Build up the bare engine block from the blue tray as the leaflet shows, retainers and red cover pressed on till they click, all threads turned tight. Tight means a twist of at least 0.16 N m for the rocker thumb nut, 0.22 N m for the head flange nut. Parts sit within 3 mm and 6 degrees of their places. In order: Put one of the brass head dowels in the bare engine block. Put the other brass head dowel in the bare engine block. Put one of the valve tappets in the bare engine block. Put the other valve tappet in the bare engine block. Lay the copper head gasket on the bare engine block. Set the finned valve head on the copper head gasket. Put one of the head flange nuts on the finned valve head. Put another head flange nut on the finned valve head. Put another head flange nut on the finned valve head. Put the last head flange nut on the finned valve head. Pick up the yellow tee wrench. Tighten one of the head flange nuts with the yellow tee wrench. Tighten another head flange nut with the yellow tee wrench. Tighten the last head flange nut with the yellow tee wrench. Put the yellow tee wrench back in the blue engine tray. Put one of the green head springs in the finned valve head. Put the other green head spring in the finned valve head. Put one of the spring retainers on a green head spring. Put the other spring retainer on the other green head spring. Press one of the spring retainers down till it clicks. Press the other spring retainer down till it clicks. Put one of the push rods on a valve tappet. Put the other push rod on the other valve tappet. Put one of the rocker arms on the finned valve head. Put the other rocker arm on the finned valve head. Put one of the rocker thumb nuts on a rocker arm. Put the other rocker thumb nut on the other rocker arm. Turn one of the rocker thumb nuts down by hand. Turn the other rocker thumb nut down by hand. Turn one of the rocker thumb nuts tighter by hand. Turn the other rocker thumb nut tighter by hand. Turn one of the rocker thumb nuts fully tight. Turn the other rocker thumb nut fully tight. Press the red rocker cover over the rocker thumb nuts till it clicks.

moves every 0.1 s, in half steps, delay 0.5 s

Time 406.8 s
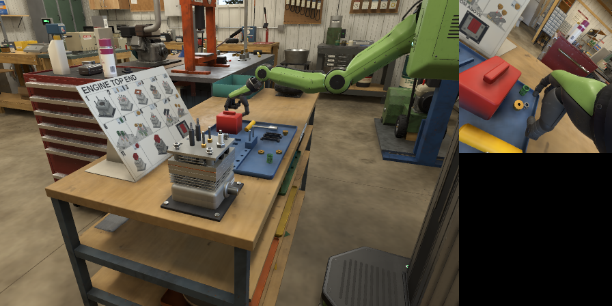C525 R506593556492600503407491535034t515511612i521578625m506543574r490540566e601549522

R503536495
R503526497500500500500
R507516496
R510506497
R510500497
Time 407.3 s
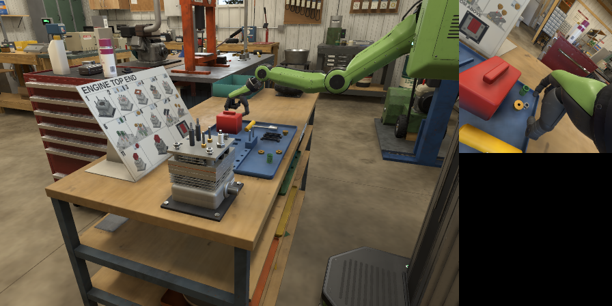C525 R506594556492600503407491535034t515511612i521578626m506543574r490540566e601549522

R510496497
R504488499
R498476501
R492464502
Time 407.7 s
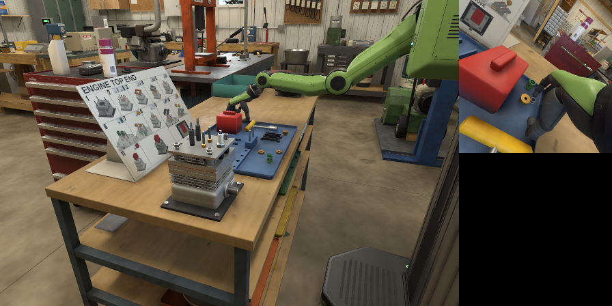C525 R507600555492600503407491535034t515511612i521578626m506543574r490540566e603551521

R492460502
R494472502
R498488501
hold
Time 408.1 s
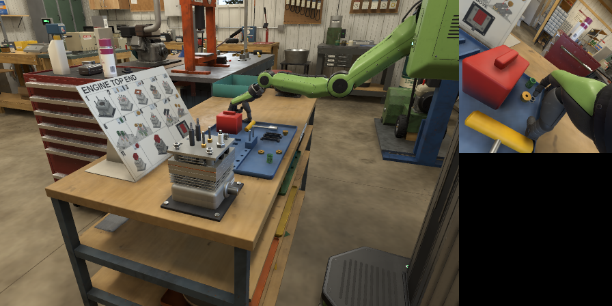C525 R508598555492600503407491535034t515511612i521578626m506543574r490540566e604552520

hold
Rt501505495i496507496
Rt502513494i495500482
hold
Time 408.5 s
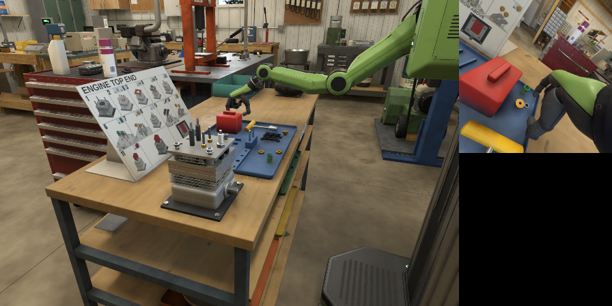C525 R507591555492600503407491534034t515511612i521578626m506543574r490540566e602551521

Rt501507498i500495489
Rt500504499i501492497
Ri501494499
Rt500499500i500495500
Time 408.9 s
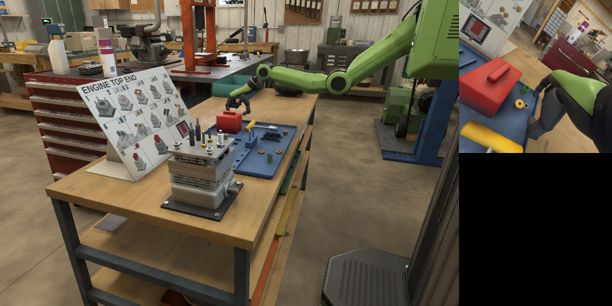C525 R507591555492600503407491534032t516515609i518580623m506543574r490540566e602551521

Rt500501500i500496500
Ri500497500
Rt500500499i500498499
Rt500506498i501493497m500500498r500500498
